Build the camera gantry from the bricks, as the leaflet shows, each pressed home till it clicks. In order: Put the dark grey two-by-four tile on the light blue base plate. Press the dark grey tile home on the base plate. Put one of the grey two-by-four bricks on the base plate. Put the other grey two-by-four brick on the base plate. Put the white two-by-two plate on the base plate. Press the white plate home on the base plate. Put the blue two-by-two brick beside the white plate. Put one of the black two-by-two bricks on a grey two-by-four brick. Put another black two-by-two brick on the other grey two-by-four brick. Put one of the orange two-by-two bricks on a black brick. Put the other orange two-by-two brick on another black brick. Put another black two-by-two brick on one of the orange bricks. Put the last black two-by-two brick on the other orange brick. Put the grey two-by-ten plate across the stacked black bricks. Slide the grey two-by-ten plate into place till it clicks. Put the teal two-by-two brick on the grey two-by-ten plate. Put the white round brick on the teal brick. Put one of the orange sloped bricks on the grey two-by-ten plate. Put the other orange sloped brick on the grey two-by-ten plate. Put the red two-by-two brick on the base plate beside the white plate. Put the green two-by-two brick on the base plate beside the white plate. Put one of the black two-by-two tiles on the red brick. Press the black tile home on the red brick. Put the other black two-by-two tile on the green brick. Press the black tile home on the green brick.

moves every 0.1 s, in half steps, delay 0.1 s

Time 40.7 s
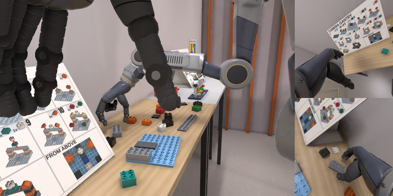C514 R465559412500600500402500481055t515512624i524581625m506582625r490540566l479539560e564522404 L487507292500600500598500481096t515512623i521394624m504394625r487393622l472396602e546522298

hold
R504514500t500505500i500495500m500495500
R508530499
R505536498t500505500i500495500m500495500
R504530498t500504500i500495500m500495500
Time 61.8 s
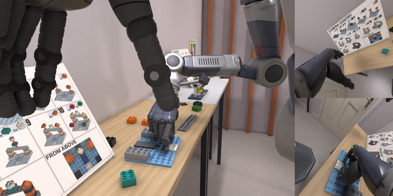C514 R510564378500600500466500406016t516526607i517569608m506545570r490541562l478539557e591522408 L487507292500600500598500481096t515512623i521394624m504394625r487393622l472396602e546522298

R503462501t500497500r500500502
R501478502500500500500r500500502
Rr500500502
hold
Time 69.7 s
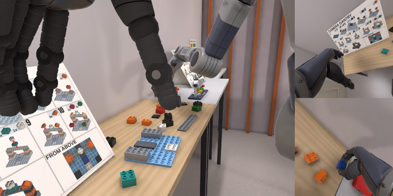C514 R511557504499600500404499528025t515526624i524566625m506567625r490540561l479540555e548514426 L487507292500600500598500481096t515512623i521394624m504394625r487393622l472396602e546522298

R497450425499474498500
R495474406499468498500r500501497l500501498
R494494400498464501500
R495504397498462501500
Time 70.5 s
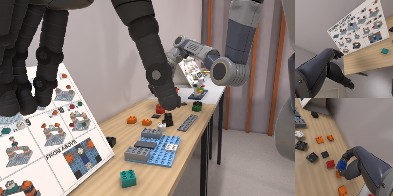C514 R509549466500600501402500480025t515526624i524566625m506566625r490542557l478542552e563521410 L487507292500600500598500481096t515512623i521394624m504394625r487393622l472396602e546522298

R495508397498464501500
R496508399500464500500
R494508400500464500500
R494508400498464501500
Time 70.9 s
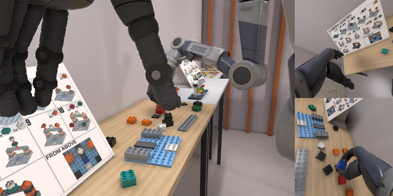C514 R507551440500600501413500451025t515526624i524566625m506566625r490542556l478542551e578523404 L487507292500600500598500481096t515512623i521394624m504394625r487393622l472396602e546522298

R494506400498464501500
R495506401498464501500
R495508401497466499500
R494506400500466500500
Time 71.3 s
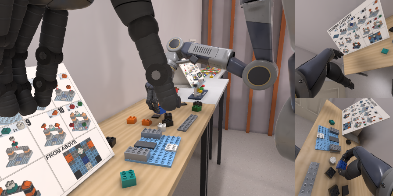C514 R506553421500600500427500431025t515526624i524566625m506566625r490542556l478542551e585523404 L487507292500600500598500481096t515512623i521394624m504394625r487393622l472396602e546522298

R494506400500464500500
R495508401498464501500
R495508401498464501500
R495512406498466501500
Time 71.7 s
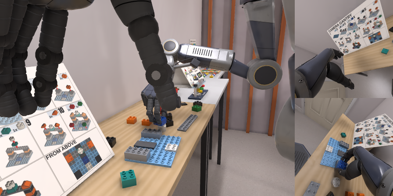C514 R504555398500600501449500414025t515526624i524566625m506566625r490542556l478542551e587523405 L487507292500600500598500481096t515512623i521394624m504394625r487393622l472396602e546522298

R496520414500470500500
R497526435500478500500
R499526463498486501500
R500520485
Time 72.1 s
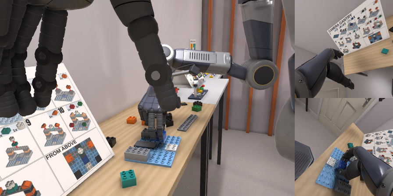C514 R503560382500600501467501406025t515526624i524566625m506566625r490542556l478542551e583523407 L487507292500600500598500481096t515512623i521394624m504394625r487393622l472396602e546522298

R503512497
hold
hold
R501500502
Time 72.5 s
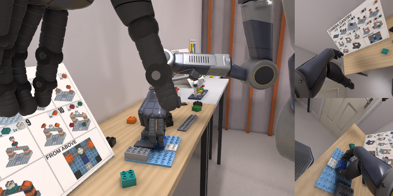C514 R503562381500600500468500405025t515526624i524566625m506566625r490542556l478542551e583523407 L487507292500600500598500481096t515512623i521394624m504394625r487393622l472396602e546522298

hold
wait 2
R503504501
R505508502501502502500
R504508500
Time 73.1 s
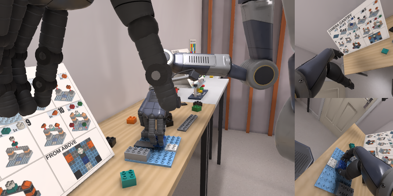C514 R503563381500600500468500405025t515526624i524566625m506566625r490542556l478542551e583523407 L487507292500600500598500481096t515512623i521394624m504394625r487393622l472396602e546522298

R503506497500502500500
R504506498
R507504501
R505504506
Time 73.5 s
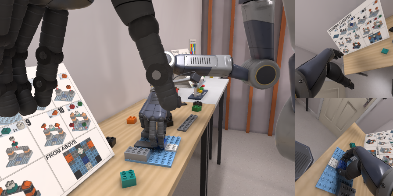C514 R504564380499600500467500406025t515526624i524566625m506566625r490542556l478542551e585523407 L487507292500600500598500481096t515512623i521394624m504394625r487393622l472396602e546522298

R501504508
R495502504
R494502501
R498502496
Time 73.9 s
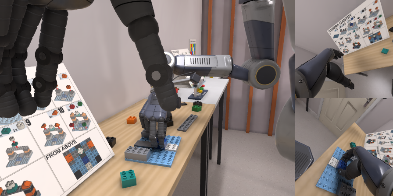C514 R504564381499600500467500406025t515526624i524566625m506566625r490542556l478542551e584523407 L487507292500600500598500481096t515512623i521394624m504394625r487393622l472396602e546522298

R504502494
R505502498t505534487i497482494r500501500
R505504502
R505512502
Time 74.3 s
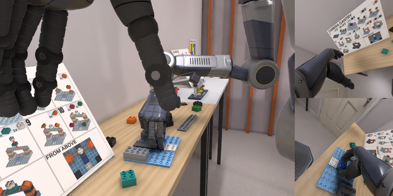C514 R503564381499600500467500406025t515526624i524566625m506566625r490542556l478542551e584523407 L487507292500600500598500481096t515512623i521394624m504394625r487393622l472396602e546522298

R503520503
R503520503
hold
hold
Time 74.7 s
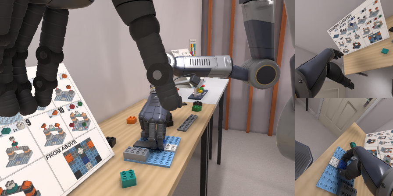C514 R503565381499600500467499406025t515526624i523566625m506566625r490543556l478542551e584523407 L488507292500600500598500481096t515512623i521394624m504394625r487393622l472396602e546522298

R503506503t503526491i499487496m500487495
R505498502t501509498i500495499m500496499
R503498503t500499500i500501500m500501500
R503494503t500498500i499502500m500502500
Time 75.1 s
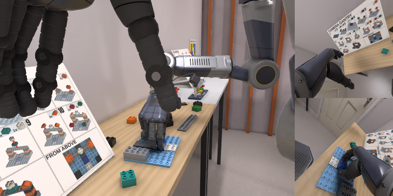C514 R503565381499600500467500406026t515525624i523566625m506567625r490543556l478542551e584523407 L487507292500600500598500481096t515512623i521394624m504394625r487393622l472396602e546522298

R503476501t500497500i499503500m500503500
R503458503500498500500t500497500i500504500m500504500
R503448512500488500500t500489500i501511500m500511500r500498503l501499504
R506448524500478500500t500489500i501512500m500511500r500497504l500499503
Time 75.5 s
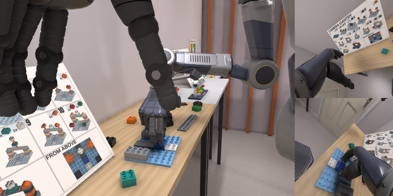C514 R504560381499600500467500405033t515522624i522570625m506570625r490543556l478542551e584523407 L487507292500600500598500481096t515512623i521394624m504394625r487393622l472396602e546522298

R508464532500472500500t500492500r500499505l501498506
R509482535500468500500t500497500m500504500r500499503l500500503
R509494535499466498500l500500503
R509498535499466498500r500500502l500500502
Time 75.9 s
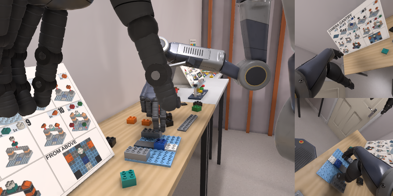C514 R505552387499600500487500401055t515512624i523582625m506581625r490541561l478540556e577523405 L487507292500600500598500481096t515512623i521394624m504394625r487393622l472396602e546522298

R510500537500466500500r500500502
R509498535500468500500r500500502
R505498526500474500500r500500502l501500501e474496512
R505498520502480499500r500500502e487496530
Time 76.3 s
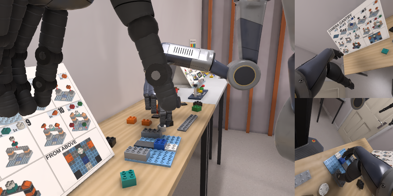C514 R507552395499600499513499401055t515511624i523582625m506582625r490540564l478540558e570523405 L487507292500600500598500481096t515512623i521394624m504394625r487393622l472396602e546522298

R504498518502484499500r500500502e494498545
R506500519500486500500l500499501e497496552
R509502525500482500500e499494560
R511500534500480500500e497490567
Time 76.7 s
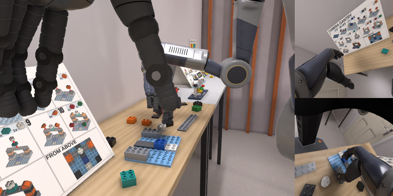C514 R507552400499600500528500404055t515511624i523582625m506582625r490540566l479539559e568521417 L487507292500600500598500481096t515512623i521394624m504394625r487393622l472396602e547522298

R512500541500478500500e496486570
R515500557500480500500e502480576
R520502579500484500500e508472582
R522508587501490497500e514474570
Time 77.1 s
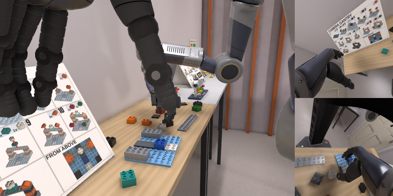C514 R509552409499600500541500409055t515511624i523582625m506582625r490540566l479539560e568519429 L487507292500600500598500481096t515512623i521394624m504394625r487393622l472396602e546522298

R519516577e516478554
R514522551e514482540
R507524525500500500500e511486528
R503518507e505490520
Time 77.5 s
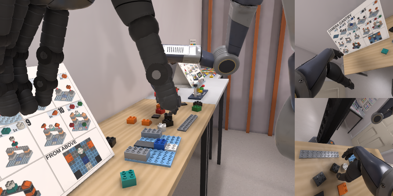C514 R513556425500600500545500411055t515511624i523582625m506582625r490540566l479539560e571514442 L487507292500600500598500481096t515512623i521394624m504394625r487393622l472396602e547522298

R502510499e502492514
Re500494511
R500500500
Re500494509
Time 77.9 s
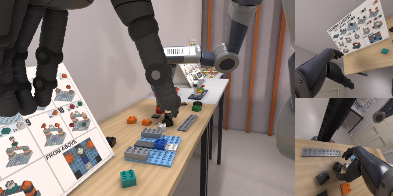C514 R513559426500600500545500411055t515511624i523582625m506582625r490540566l479539560e572512445 L487507292500600500598500481096t515512623i521394624m504394625r487393622l472396602e547522298

R502500499
hold
hold
R501516497500502500500t500502500i500498500m500498500e501496506
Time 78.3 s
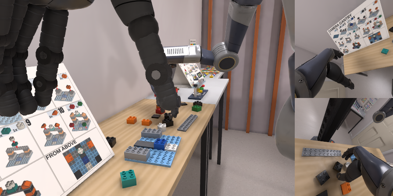C514 R513559426500600500545500411055t515511624i523582625m506582625r490540566l479539560e572511446 L487507292500600500598500481096t515512623i521394624m504394625r487393622l472396602e547522298

R501534497500504500500t500504500e503494512
R502536499t501515499i500493500m500493499r500500498l500501498e502496505
R503528501t500502500i500499500m500499500r499500500l501500500
R502516499t501514498i500492499m500492499r500500499l501500499
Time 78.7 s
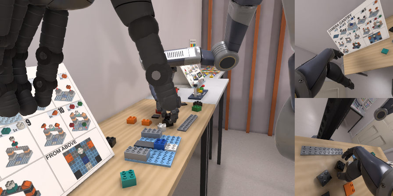C514 R513564426500600500544500410047t515517624i523579625m506579625r490540566l478539559e573511448 L487507292500600500598500481096t515512623i521394624m504394625r487393622l472396602e547522298

Rt499496501i500499500m500500501r500500501l500500501
Rt500496500
Ri500503500
Rt500504500i500496500m500495500
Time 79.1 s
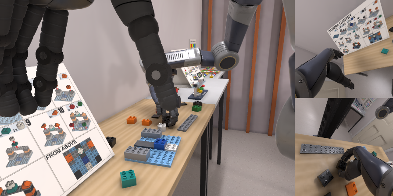C514 R513567426500600500544500410043t515518624i523576625m506577626r490540566l478539560e573511447 L487507292500600500598500481096t515512623i521394624m504394625r487393622l472396602e547522298

Rt500505500
Rt500505500m500494499
Rt500504500i500495500m500494500
Rt500504500i500495500m500495500
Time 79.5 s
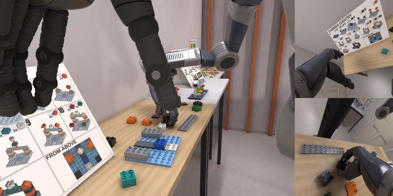C514 R513567426500600500544500410034t515522624i523572625m506571625r490540566l478539560e573511447 L487507292500600500598500481096t515512623i521394624m504394625r487393622l472396602e547522298

Ri500495500m500495500
Rt499500500i500499500m500499500
Rt501513497i499495499m500494498r500500499l501500499
Rt502527492i499489497m499488495r500500497l501500497
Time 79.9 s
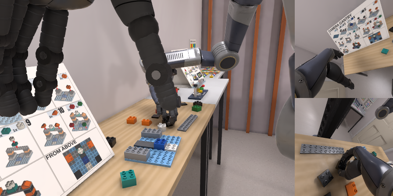C514 R513567426500600500544500410029t515523625i524568626m506567626r490540566l478539560e573511447 L487507292500600500598500481096t515512623i521394624m504394625r487393622l472396602e547522298

Rt504535486i498483494m499483492
R502496499t503533487r500500497l501500497
R502478499t503534487i498482494m499482493r500500497l501500498
R500458496501504502500l500500498
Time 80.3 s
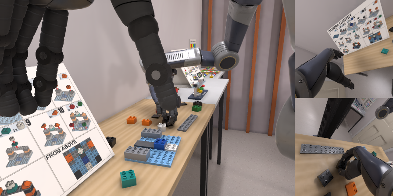C514 R513566426500600500544500410025t516527624i523567625m506567625r490540563l479539557e573511447 L487507292500600500598500481096t515512623i521394624m504394625r487393622l472396602e547522298

R489448472500512500500r500500497l500500498
R477448445500520500500
R466462425500528500500t503534486r500501497l500501498
R461478414500534500500e481512478
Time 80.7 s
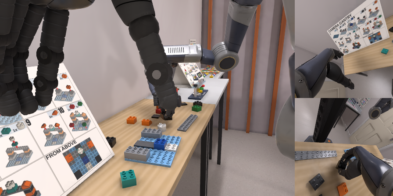C514 R509555418500600500533500406025t515526624i524567625m505566625r490540559l479540554e571512445 L487507292500600500598500481096t515512623i521394624m504394625r487393622l472396602e547522298

R461488410500534500500
R461492408498534501500r500501498l500501498
R459494409498536501500
R460496411501536502500
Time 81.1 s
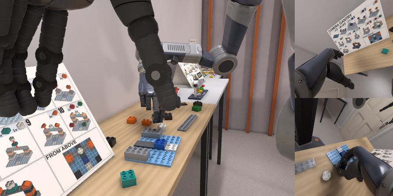C514 R501553401500600500511500401025t515526624i524567625m505566625r490541557l478541552e568514440 L487507292500600500598500481096t515512623i521394624m504394625r487393622l472396602e546522298

R460496411501536502500m500482492r499502499
R460498411499534503500
R464506415499532503500
R468514429499528503500e476500485
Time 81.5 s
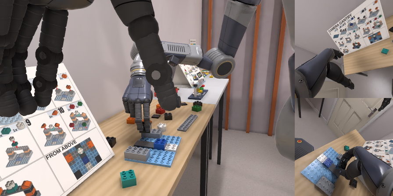C514 R491552378501600500481500402025t515526624i524567625m506566625r490543556l478541551e561516433 L487507292500600500598500481096t515512623i521394624m504394625r487393622l472396602e547522298

R479520454499518503500
R490524478501510502500
R499518492
R502508499
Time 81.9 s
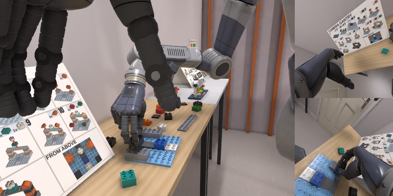C514 R487556369500600500469501405025t515526624i524567625m506566625r490543556l478541551e558516431 L487507292500600500598500481096t515512623i521394624m504394625r487393622l472396602e546522298

R501504502
R501502502498500501500
hold
hold
